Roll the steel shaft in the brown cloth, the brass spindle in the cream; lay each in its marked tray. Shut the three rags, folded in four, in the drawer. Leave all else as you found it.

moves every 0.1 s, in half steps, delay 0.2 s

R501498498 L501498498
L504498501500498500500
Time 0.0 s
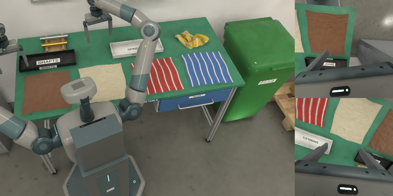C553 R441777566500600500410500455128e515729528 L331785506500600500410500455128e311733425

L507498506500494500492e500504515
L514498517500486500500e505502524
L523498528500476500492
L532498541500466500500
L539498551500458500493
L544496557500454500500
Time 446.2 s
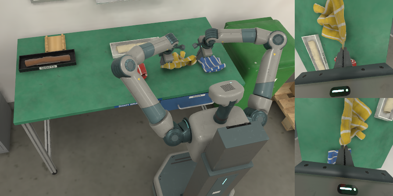C553 R596811565493595531477468592002e685741532 L538811550493595530523531408002e485735469

R518550432488500497500e507506504 L518550432488498497500
R518550432488500499500e507508506 L518548432488498497500
R518550432486500498500e504510507 L516548430487500496500
R518550432486500498500 L516548430487500496500
R518548430485498495500 L519548428485500495500
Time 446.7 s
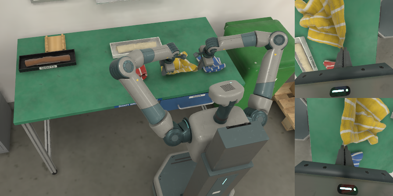C553 R599822552494597524477475594002e686742533 L541822538494597524524524406002e483736467

R517544428483500495500 L519546428482500497500
R518540430479500494500 L518540432480500496500
R516534438478500496500 L516534438478500496500
R512524451482500497500 L512524451481500494500e495510511
R511516464486500498500 L509516463485500495500
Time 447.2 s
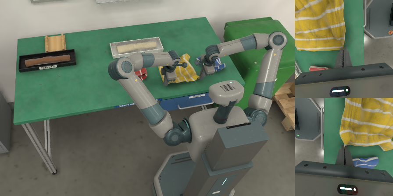C553 R602831539497599513476486596002e687744535 L544831524497599513524514404002e481737468

R507508477 L505508476
R504504487494500498500
hold
hold
hold
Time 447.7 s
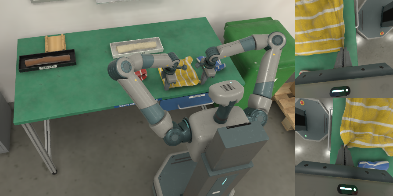C553 R604834533498600506476494597002e687746536 L545834519499600505524505403002e480739469

L502498499500500500510
L502494499500500500523
L502486501500502500500
L499474502500502500503
L499460502500504500500
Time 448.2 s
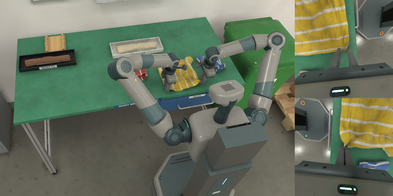C553 R604834533499600505476495597002e687746537 L545833519499600505524505403025e480739469

L499450504500504500500
L500444508500508500500
L503442518500510500505
L506446535501520498500e508500509
L510452553501530496500e510506524
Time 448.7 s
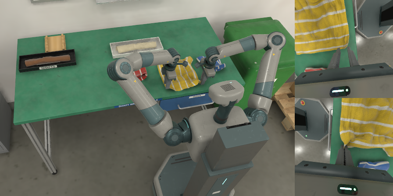C553 R604834533499600505476495597002e687746537 L545825520499600505521505402033e480738467

L515458571502538494500
L516462582502544494505
L518464589504548495500
L517464592504550493503
L519464593504550493500
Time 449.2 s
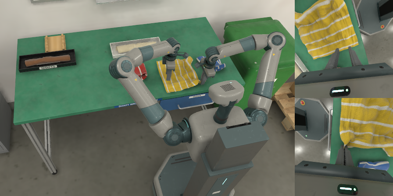C553 R604834533499600505476495597002e687746537 L547817532503600505500505400038e481739471

L519462593504550493503e526528566
L519464593504550493500e533526566
L521466592504552493500e539526568
L528472589504552493500
L537482586506550495500
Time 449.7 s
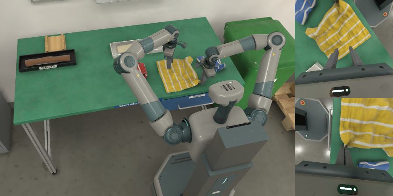C553 R604834533499600505476495597002e687746537 L550810550510599505467508406044e485745484

L551492582507550496500
L560502578509550496503
L569510577511550497500
L572514575511550499503
L574516576511550499500e578532567
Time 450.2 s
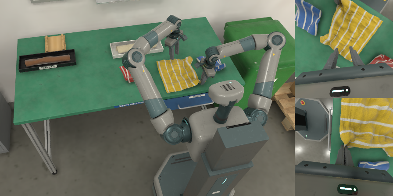C553 R604834533499600505476495597002e687746537 L559807567515599504437512423047e494750497

L574516574511550499500
L574516574511550497500
L574514574511548497500
L573514571511548497500
L568514566511544499500
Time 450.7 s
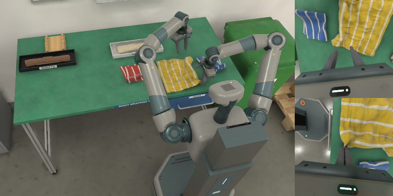C553 R604834533499600505476495597002e687746537 L573811582518598504415517450048e509757510

L556512552509536498500
L541508539507526498500
L523504521504516499500
hold
hold
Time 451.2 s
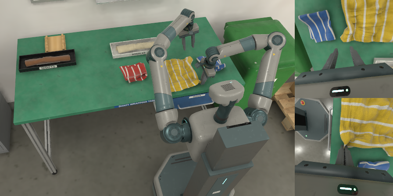C553 R604834534499600505476495597002e687746536 L585813593520598504406520474048e525764519

hold
hold
L499498498
hold
L496498499
L496496499
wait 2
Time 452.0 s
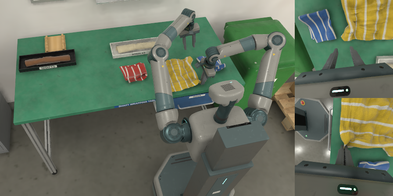C553 R604834533499600505476495597002e687746536 L585813594520598505405521476048e527765520

hold
L502506492499500502500
L506516487498500506496
L513532479499500512500
L519544470497500518496
L522552467496500522500
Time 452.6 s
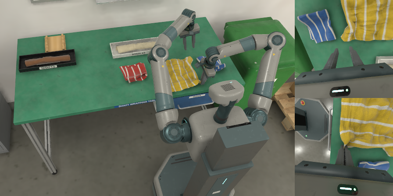C553 R604834533499600505476495597002e687746537 L586815594519598504405519476044e527765520

L520554466496500522500e533502508
L516550473495500517500
L510546480497500512500
L506540485498500508500
L503538488498500506500
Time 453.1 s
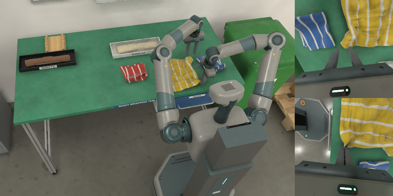C553 R604834533499600505476495597002e687746537 L590825588505600501403505476040e532765521

L502536492498500506500
L502534492498500506500
L502528494
L502520494499500504500
hold
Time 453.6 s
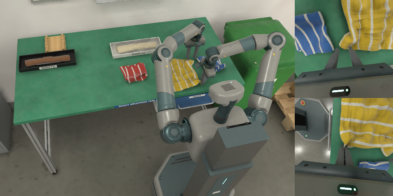C553 R604834533499600505476495597002e687746537 L590832587501600500403501476040e533767523

L499504496
hold
hold
hold
L499500498500500500497
L497500497500500500492
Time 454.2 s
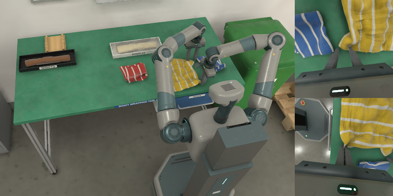C553 R604834533499600505476495597002e687746537 L591834587500600500403500476040e534768523

L495500496
L493500496500500500494
L491500495
L489500495502500501494
L488498497
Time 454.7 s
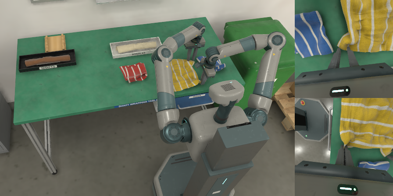C553 R604834533499600505476495597002e687746537 L590835586500600500403500476026e533768523

L488498497501500498492
L488498497
L489498495500500500494
L489498495500500500494
L489496495500500500495
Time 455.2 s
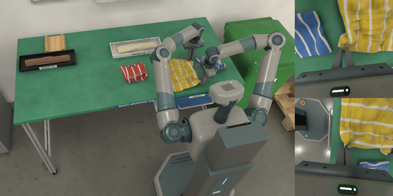C553 R604834533499600505476495597002e687746537 L588835586500600500403500476002e531768523

L491496495500500500500
L493496496
L495496496
hold
hold
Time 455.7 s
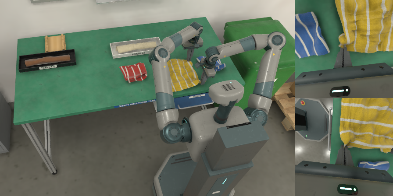C553 R604834533499600505476495597002e687746537 L587835586500600500403500476002e529768522

hold
R497492497 L496492499
R495486496 L494486498
R489474495498500499500e492488493 L492472500
R486464492 L489460501
R480450490 L485448502
R476442489496500499500 L483440501
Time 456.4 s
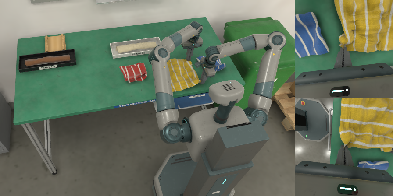C553 R603832533499600505476495597002e686746536 L586833586500600500403500476002e529767522

R474436488 L480434503
R474434488496500499500 L480432503e514474489
R474434488496500499500 L480430503
R474436488496500499500 L480432503
R476440489496500499500 L482436503
